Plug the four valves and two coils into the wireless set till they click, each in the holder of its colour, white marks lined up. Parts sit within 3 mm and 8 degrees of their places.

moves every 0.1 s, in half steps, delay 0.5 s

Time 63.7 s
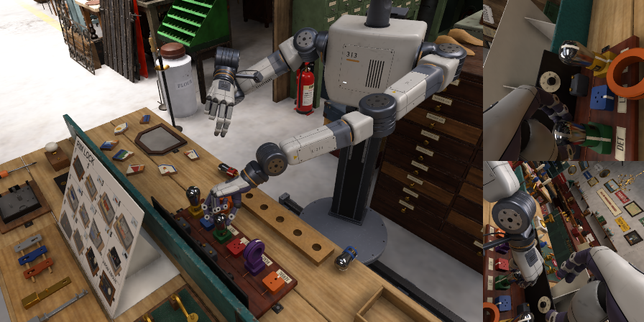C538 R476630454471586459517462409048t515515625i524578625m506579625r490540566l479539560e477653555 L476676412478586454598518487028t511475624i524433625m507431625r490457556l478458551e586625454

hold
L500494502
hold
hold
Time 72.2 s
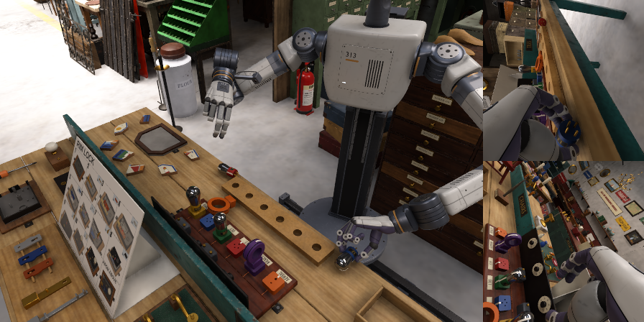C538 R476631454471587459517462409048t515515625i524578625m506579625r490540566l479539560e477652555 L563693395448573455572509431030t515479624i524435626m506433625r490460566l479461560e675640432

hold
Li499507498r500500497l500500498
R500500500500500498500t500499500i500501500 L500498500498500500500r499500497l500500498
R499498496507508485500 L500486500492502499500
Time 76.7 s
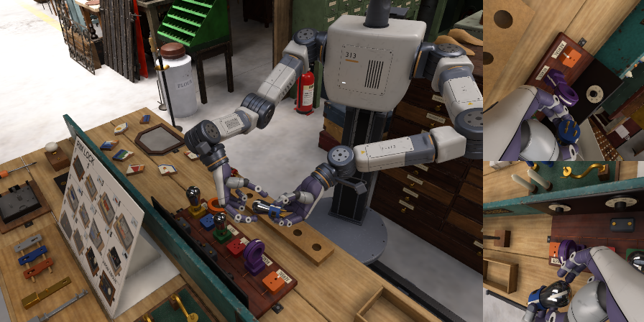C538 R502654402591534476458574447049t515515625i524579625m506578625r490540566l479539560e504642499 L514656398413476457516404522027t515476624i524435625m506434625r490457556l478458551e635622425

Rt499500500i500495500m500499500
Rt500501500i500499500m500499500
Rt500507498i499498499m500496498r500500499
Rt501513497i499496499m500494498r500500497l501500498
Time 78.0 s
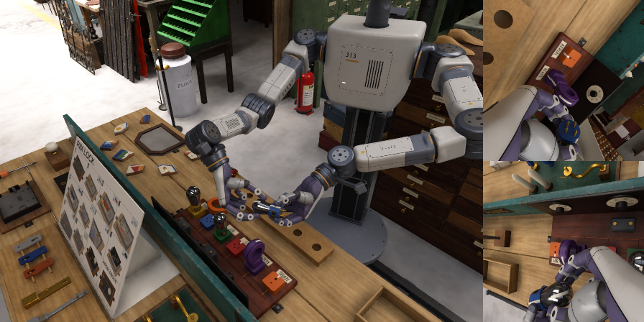C538 R502654402591534476458574447031t515523624i524569625m506570625r490540560l479539554e504642499 L514656398413476457516404522027t515476624i524435625m506434625r490457556l478458551e635622425

Rt500510498r499501498l500501499 L504500501t500507500i500490500m500490500r500501502l500501501
Lt500505500r500500504l500500503
L513504504t500502500r500501504l500501504
Rr500502499l500501499 L532508512r500503504
L548498525r500503504l501503504
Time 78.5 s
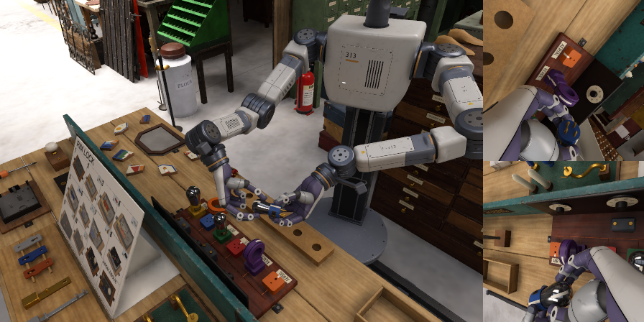C538 R502654402591534476458574447031t515523624i524569625m506570625r491540558l479539553e504642499 L514656398413476457516404522032t515479624i524432625m506432625r490457556l478458551e636622425

L554476542m501500500r500501505l501502503
R503496505497494508500 L545450557l501501503
R502494511494486523500 L529430564r500500502
R500494522491478541500 L514424568r500500501
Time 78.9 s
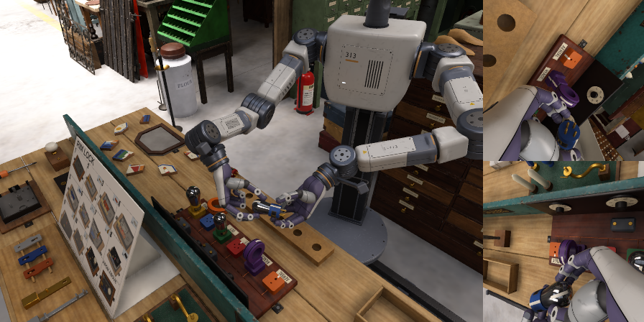C538 R502654402591534476458574447031t515523624i524569625m506570625r490542556l478541551e504642499 L518657400413476456516404522045t515483624i524424625m506423626r490459561l478460555e639622425

R498494536488470555500t501511498i499494499 L507428566
R489498549487464561500 L504452558
R476506557487464563500t501512497i499494498m500493498 L501480543
R461512558487464563500t501514497i499493498 L498502524
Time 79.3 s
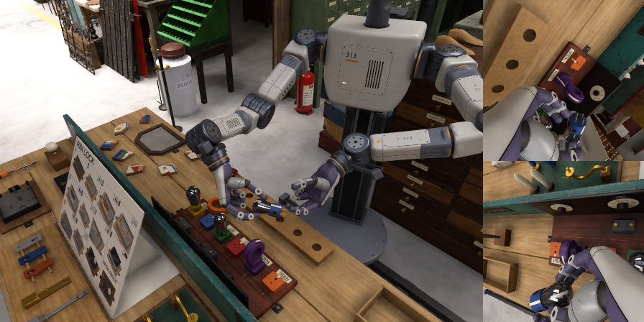C538 R502654402589540479456570443031t515523624i524569625m506570625r490543556l478541551e503642499 L526648410413476456516404522045t515483624i524424625m507423626r490460565l479461559e647617424

R452518554487464561500t501515497m500492498
R441520548487462563500 L500502502
R432522541487464563500
R425526533487464563500
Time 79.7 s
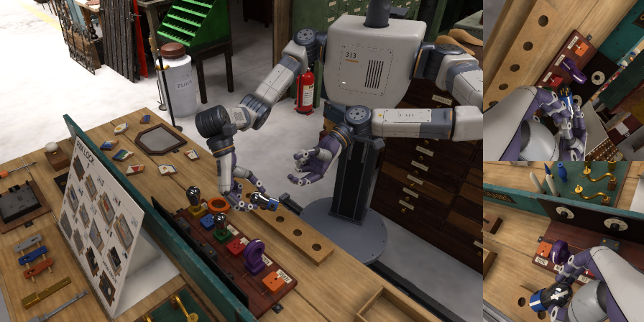C538 R499654412569572492447543427031t515523624i524568625m506569625r490543556l478541551e499646505 L527638421413476456516404522045t515483624i524424625m507423626r490460566l479461559e646611424

R423528523487464561500
R427528511487464563500
R437528503485464562500
R454528498486468554500
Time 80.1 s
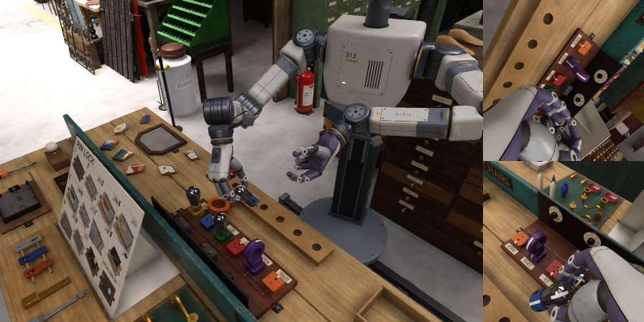C538 R484660423528596498457510410031t515523624i524568625m506569625r490543556l478541551e491650517 L527639422413476456516404522045t515483624i524424625m507423626r490460566l479461559e645612424

R474528495491478539500e490510533 L500500500
R491522496494488521500
R498512498498494510500
R500502500500498502500
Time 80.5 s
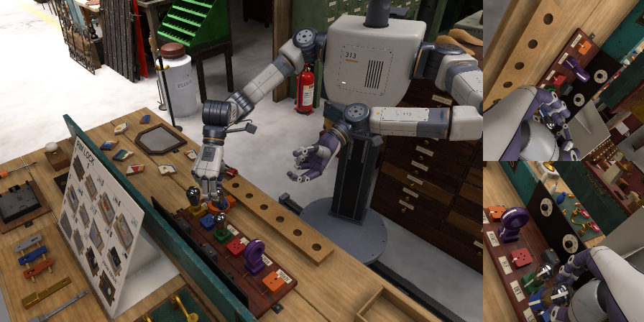C538 R470665425491599491479490403031t515523624i524568625m506569626r490543556l478541551e485653528 L527639422413476457516404522045t515483624i524424625m507423626r490460566l479461559e645612424

R500498500
hold
hold
R498506500500498498500
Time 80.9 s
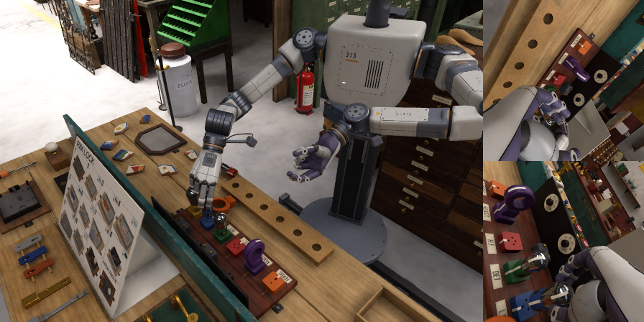C538 R466670424473595485493483402031t515523624i524568625m506569626r490543556l478541551e484654532 L527639422413476457516404522045t515483624i524424625m507423626r490460566l479461559e645612424

R498512500501498496500
R498514500
R498512500
R500508500
R500506500
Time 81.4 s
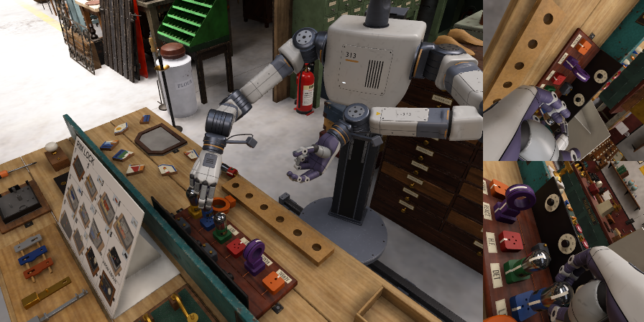C538 R465670424474595485493483402031t515523624i524568625m506569626r490543556l478541551e484654532 L527639422413476457516404522045t515483624i524424625m507423626r490460566l479461559e645612424

R502502500
R502502500
hold
R498500502
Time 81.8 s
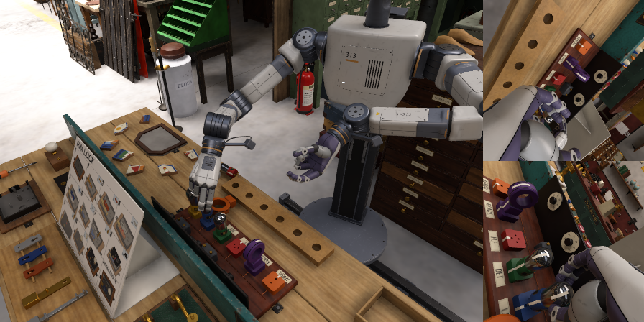C538 R465672424475596485493483402031t515523624i524568625m506569626r490543556l478541551e485655533 L527639422413476457516404522045t515483624i524424625m507423626r490460566l479461559e645612424

R498500500
hold
R500504498
R500506500
hold
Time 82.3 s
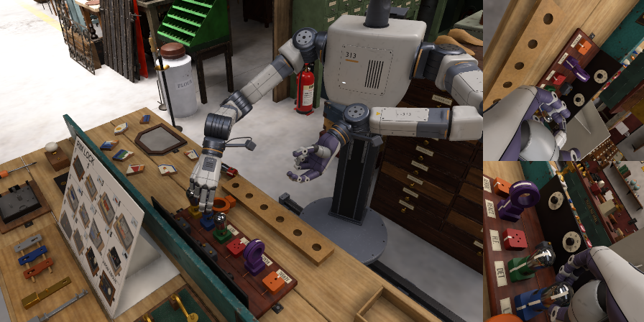C538 R465673424475596485493483402031t515523624i524568625m506569626r490543556l478541551e485655533 L527639422413476457516404522045t515483624i524424625m507423626r490460566l479461559e645612424

hold
hold
hold
R500508500500498500500t503519495i499491498m499490497
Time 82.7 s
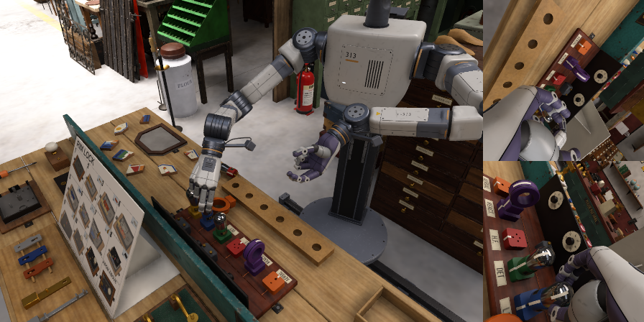C538 R465673424475596485493483402031t515523624i524568625m506569626r490543556l478541551e485655533 L527639422413476457516404522045t515483624i524424625m507423626r490460566l479461559e645612424

R500514500t504532489i498485496m499484494r500500501l500500501
R500520502t506543481i497479492m499479490
R498526502502500498500m500478490
R498532502504502499500t506542481i497477492r500500499l501500499
R498536502
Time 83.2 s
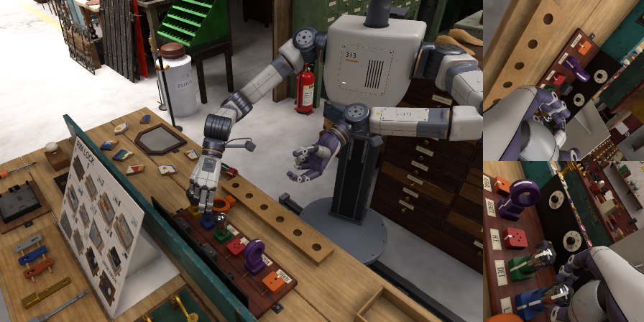C538 R465674424475596485494483402030t515524624i524568625m506569625r490543556l478541551e485656533 L527639423413476457516404522045t515483624i524424625m507423626r490460566l479461559e645612424

R498544502504502499500m499477490
R495550503505502497500t505542480i497478492m499478490
hold
hold
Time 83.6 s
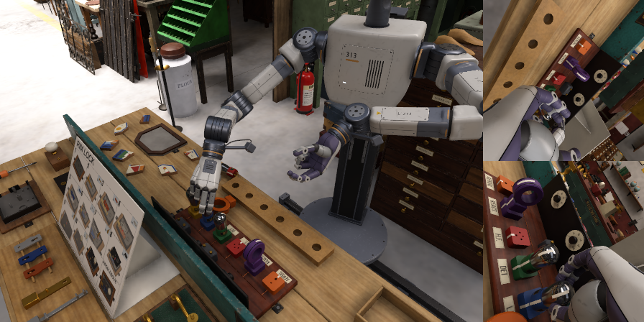C538 R465675424475596485494483402028t515525624i524568625m506569625r490543557l478541552e485656533 L527638423413475457516404523045t515483624i524424625m507423626r490460566l479461559e645612424

hold
R498532500
R498522500504500499500
R498512500502500498500
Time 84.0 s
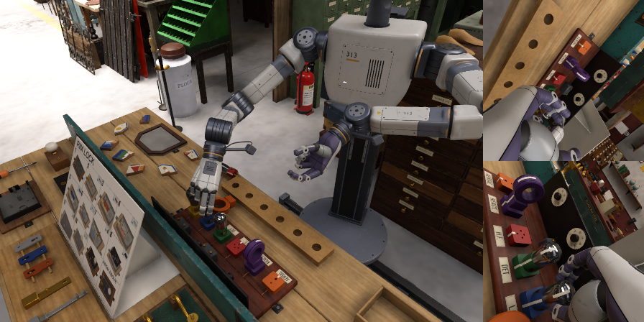C538 R465676425475596484493482402028t514527623i525569625m507570625r490543556l478541551e485657534 L528638423413475457516404523045t515483624i524424625m507423626r490460566l479461559e645612424

R500504500500500500500
R500498500
R500496500
R500494500
hold
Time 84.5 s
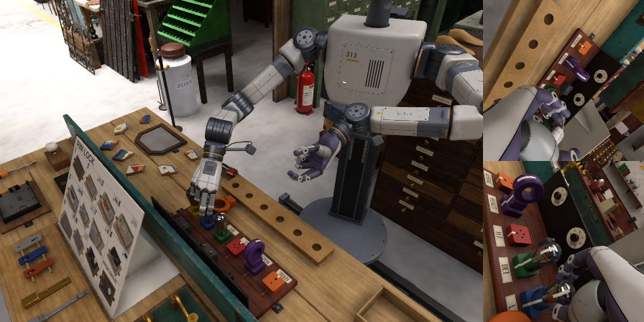C538 R465676425475596485492483402028t514526623i525568625m507570625r490543556l478541551e485657534 L527639423413476457516404522045t515483624i524424625m507423626r490460566l479461559e645612424

hold
hold
hold
R502492500
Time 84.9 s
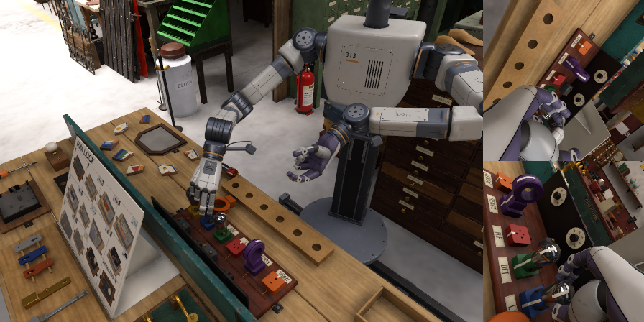C538 R465676424475596485492483402028t515526624i525568625m507570625r490543556l478541551e485657534 L527639422413476456516404522045t515483624i524424625m507423626r490460566l479461559e645612424

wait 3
R502490500t503529490i497485496m499485495
Rt500507498i499496499m500496499
R502488500t500499500i500501500m500501500
Rt500497500i500504500m500503500
R504490503498500500500t500493500i500507500m500507500r500500501l500500501
R502496502t500487500i499513500m500513500r500500503l500499503
R501482506501500492500t500490500i499508500m499507500r500499503
R499462516501500482500t500496500i499504500r500498507l501498505
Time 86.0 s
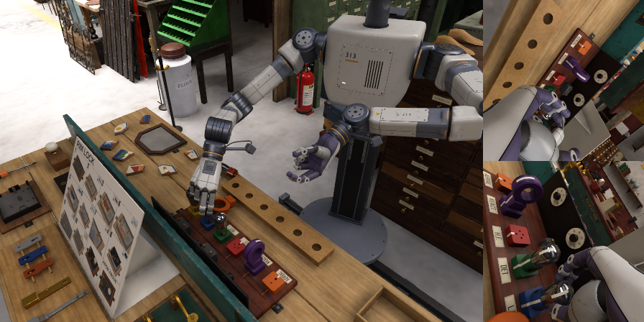C538 R465675424475596485492483402032t515523624i525569625m507571625r490543556l478541551e485657534 L527639422413476456516404522045t515483624i524424625m507423626r490460566l479461559e645612424

R496454546502502468500l500500503
R494464578501504458500t500501500r500500504l500500503
R492478602502504456500r500500502l500500502
R493488610501504458500r500500502
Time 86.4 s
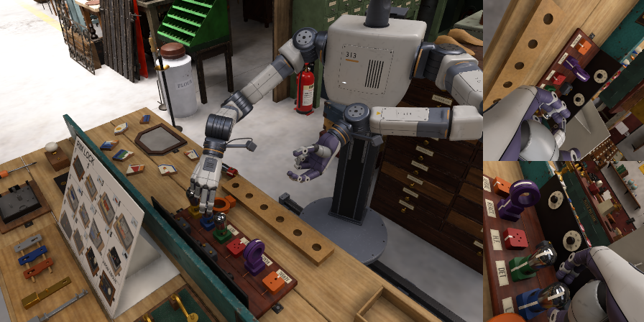C538 R466672425477596484492482402054t515512624i525580625m507582625r490542559l478540553e485656534 L527639422413476457516404522045t515483624i524424625m507423626r490460566l479461559e645612424

R494498613503502462500l500500501
R494506613502502464500l500500501
R496512613502502466500
R496518613502502466500
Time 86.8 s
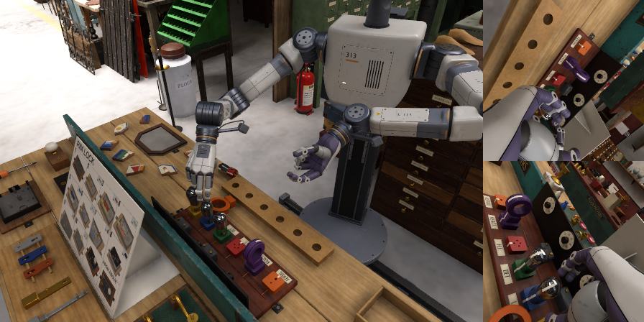C538 R466665436498599485487485402054t515512624i524581625m506581625r490541564l478540557e480654543 L527639422413476457516404522045t515483624i524424625m507423626r490460566l479461559e645612424

R497526611502502464500
R499536608503502462500
R501548596503504460500
R504556580503504460500
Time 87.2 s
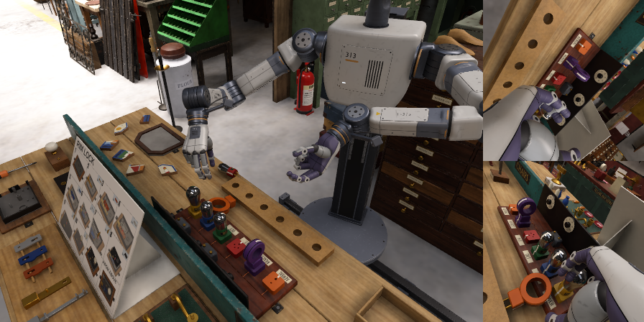C538 R465665458524596485481490402054t515512624i524581625m506581625r490541566l478540559e478655563 L527639422413476457516404522045t515483624i524424625m507423626r490460566l479461559e645612424

R507556550502502464500
R508548526501500472500
R505530509501500484500
hold
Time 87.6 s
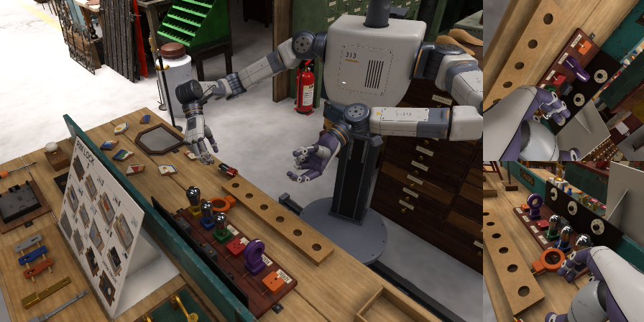C538 R466670480546587486478496403054t515512624i524581625m506581625r490541566l478539559e482657583 L527639422413476457516404522045t515483624i524424625m507423626r490460566l479461559e645612424

hold
hold
hold
R500502498
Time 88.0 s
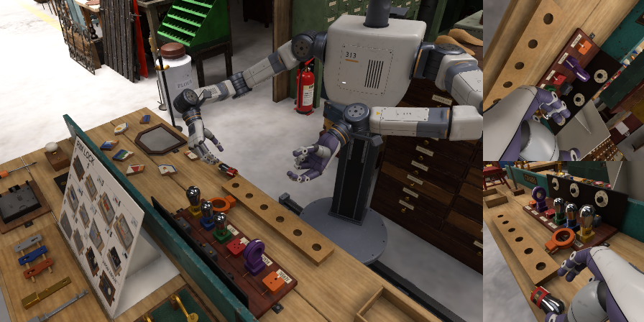C538 R468680490565574485476502403054t515512624i524581625m506581625r490541566l478539559e486661587 L527639422413476457516404522045t515483624i524424625m507423626r490460566l479461559e645612424

R500504498
R500504500
hold
hold
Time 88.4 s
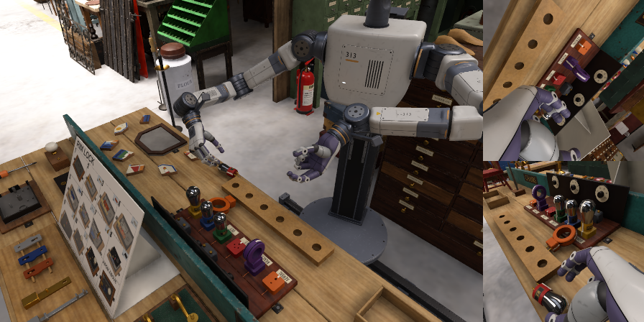C538 R468680490566574486476502403054t515512624i524581625m506581625r490541566l478539559e486661587 L527639422413476456516404522045t515483624i524424625m507423626r490460566l479461559e645612424

hold
R504518499
R509534497
R511542498
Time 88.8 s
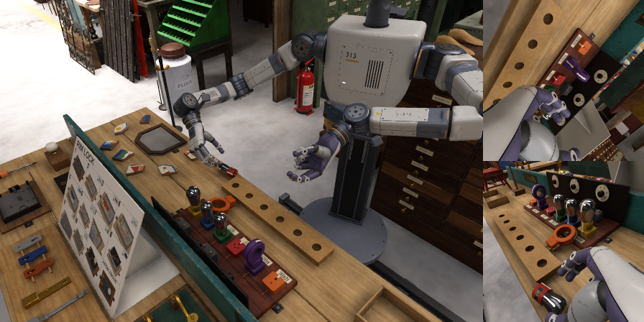C538 R468681490566574486476502403054t515512624i524581625m506581625r490541566l478539559e486661586 L527639422413476457516404522045t515483624i524424625m507423626r490460566l479461559e645612424

R511540498
R511538498
R511534498
R506520499
R502508500
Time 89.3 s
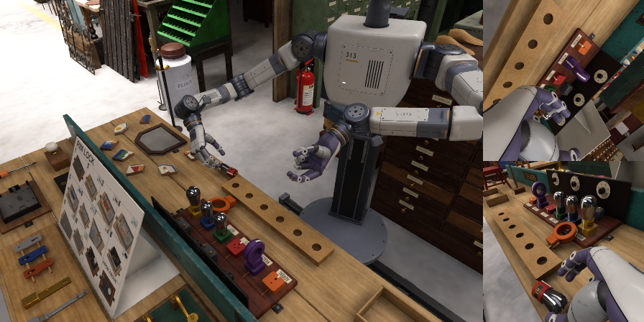C538 R469685490566574486476502403054t515512624i524581625m506581625r490541566l478539559e488664586 L527639422413476457516404522045t515483624i524424625m507423626r490460566l479461559e645612424

hold
hold
R500500500t500505500i500495500m500495500
R500502498
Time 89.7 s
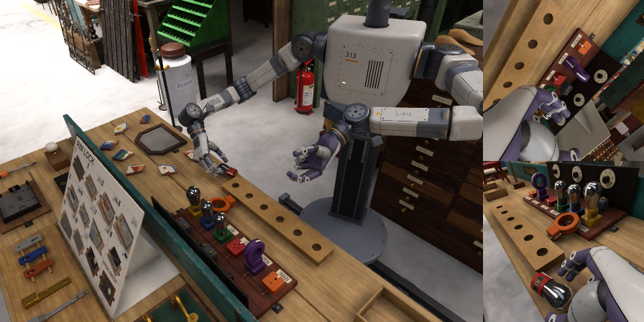C538 R471692489566574486476502403054t515512624i524581625m506581625r490541566l478539559e490666587 L527639422413476457516404522045t515483624i524424625m507423626r490460566l479461559e645612424

Rt500505500i500495500m500495500
Rt500504500i500495500m500495500
Rt500504500i500495500m500495500
Rt500504500i500495500m500495500
Rt500504500i500495500m500495500
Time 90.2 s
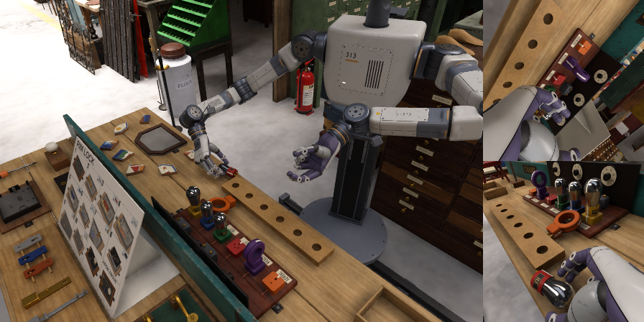C538 R471693489566574486476502403046t515516624i524577625m506577625r490541566l478539559e490666586 L527639422413476457516404522045t515483624i524424625m507423626r490460566l479461559e645612424

Rt500499500i499500500m500495500
Rm500494500
Rt500505499i499497499m500499499
Rt501513498i500494499m500498498r500500498l501500499
